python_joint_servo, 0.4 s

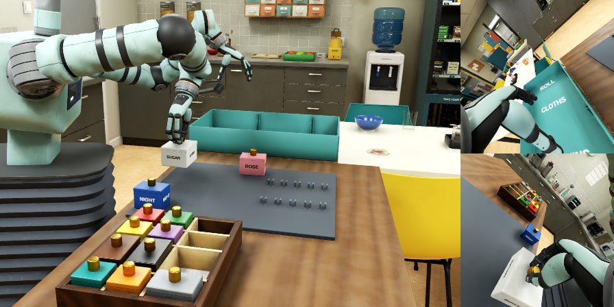R joints 107 37 -94 103 -109 130 -19, 380 -98 127, 1 1 -100, -57 -82 -1, 10, tips 11 28 105, 17 51 106, 2 51 105. L joints 61 44 -12 103 95 -136 85, 565 245 240, 0 0 -100, -100 0 0, 81, tips 13 10 103, 18 -89 104, 3 -90 105. Torso joints 242. Base. Camera 358 -1286 438, 12 95 -28, 99 -12 1
right.servo_j([1.867, 0.651, -1.636, 1.790, -1.903, 2.261, -0.333])
right.gripper.move(0.010)
right.move_thumb(0.011, 0.028, 0.105)
right.move_index(0.017, 0.051, 0.106)
right.move_middle(0.002, 0.051, 0.105)
left.servo_j([1.070, 0.774, -0.212, 1.794, 1.653, -2.375, 1.482])
left.gripper.move(0.081)
left.move_thumb(0.013, 0.010, 0.103)
left.move_index(0.018, -0.089, 0.104)
left.move_middle(0.003, -0.090, 0.105)
torso.move(0.242)
base.move(0.000, 0.000, 0.000)

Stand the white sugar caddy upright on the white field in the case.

right.servo_j([1.985, 0.976, -1.742, 1.971, -1.916, 2.296, -0.526])
right.gripper.move(0.000)
right.move_thumb(0.012, 0.040, 0.101)
right.move_index(0.017, 0.045, 0.104)
right.move_middle(0.003, 0.045, 0.103)
left.servo_j([1.070, 0.774, -0.212, 1.793, 1.652, -2.375, 1.481])
